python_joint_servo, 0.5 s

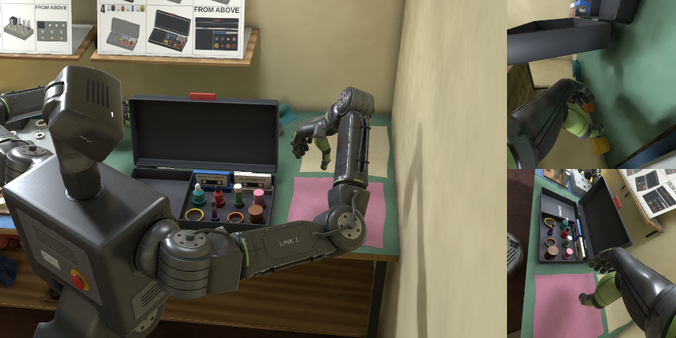R joints 74 29 -45 70 91 -94 -49, 558 -143 1017, 1 0 -100, 9 100 0, 59, tips 15 10 124, 21 84 125, 4 84 125, -12 85 122, -28 87 109. L joints 67 85 -84 85 134 -31 -112, 515 497 894, 60 23 -76, -37 93 -1, 55, tips 15 -12 124, 21 -82 125, 4 -82 126, -13 -82 122, -28 -85 109. Torso joints 398. Base. Camera -446 -770 1953, 60 49 -63, 60 -80 -4
right.servo_j([1.283, 0.501, -0.793, 1.216, 1.589, -1.632, -0.848])
right.gripper.move(0.059)
right.move_thumb(0.015, 0.010, 0.124)
right.move_index(0.021, 0.084, 0.125)
right.move_middle(0.004, 0.084, 0.125)
right.move_ring(-0.012, 0.085, 0.122)
right.move_little(-0.028, 0.087, 0.109)
left.servo_j([1.173, 1.475, -1.467, 1.483, 2.337, -0.548, -1.953])
left.gripper.move(0.055)
left.move_thumb(0.015, -0.012, 0.124)
left.move_index(0.021, -0.082, 0.125)
left.move_middle(0.004, -0.082, 0.126)
left.move_ring(-0.013, -0.082, 0.122)
left.move_little(-0.028, -0.085, 0.109)
torso.move(0.398)
base.move(0.000, 0.000, 0.000)

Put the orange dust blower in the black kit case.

right.servo_j([1.286, 0.502, -0.791, 1.218, 1.591, -1.635, -0.845])
right.move_ring(-0.012, 0.084, 0.122)
left.servo_j([1.237, 1.184, -1.492, 1.155, 2.378, -0.633, -2.066])
left.gripper.move(0.056)
left.move_index(0.021, -0.081, 0.125)
left.move_middle(0.004, -0.081, 0.126)
left.move_little(-0.027, -0.085, 0.109)
torso.move(0.396)
